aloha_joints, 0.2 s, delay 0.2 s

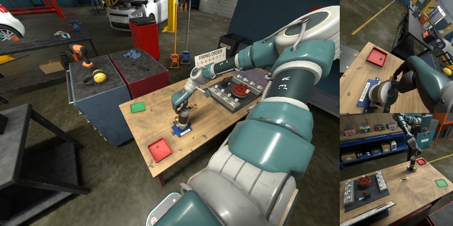R joints -27 116 -8 102 -20 46 81, 411 -351 1061, -1 0 -100, 27 96 0, 2, tips 14 34 123, 16 56 126, 6 45 63, -10 41 57, -22 41 51. Torso joints 834. Base. Head -38 50. Camera 114 -52 1551, 50 -39 -77, -62 -79 0
[-0.476, 2.026, -0.142, 1.774, -0.352, 0.798, 1.407, 0.03, 0.014, 0.034, 0.123, 0.016, 0.056, 0.126, 0.006, 0.045, 0.063, -0.010, 0.041, 0.057, -0.022, 0.041, 0.051, 0.834, 0.000, 0.000, 0.000, -0.664, 0.874]

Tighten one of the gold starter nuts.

[-0.273, 2.186, -0.474, 2.120, -0.074, 0.023, 1.884, 0.00, 0.017, 0.043, 0.121, 0.018, 0.042, 0.120, 0.006, 0.045, 0.063, -0.011, 0.042, 0.056, -0.022, 0.042, 0.051, 0.834, 0.000, 0.000, -0.001, -0.661, 0.873]
